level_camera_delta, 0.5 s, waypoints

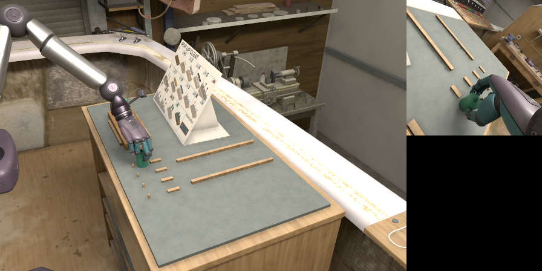R -208 735 1085, 0 100 0, 70 0 -71, 31, tips 15 23 124, 24 69 125, 6 68 125, -10 40 64, -21 39 57. Base. Camera 792, 0 52 85, 100 0 0

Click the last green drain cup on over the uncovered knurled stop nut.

R498447507500497500485t501516496i499491498m500491497r500500495l500501496
